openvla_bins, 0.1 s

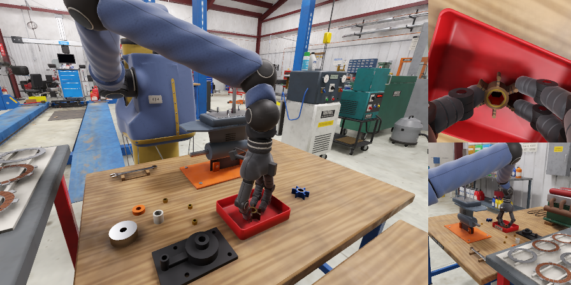R 109 184 554, -2 94 34, 67 -24 70, 33, tips 0 -28 177, 15 28 178, -15 28 178. Camera 384, 2 -94 -33

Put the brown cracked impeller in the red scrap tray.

128 128 128 128 128 128 63 128 127 128 128 129 128 128 129 128
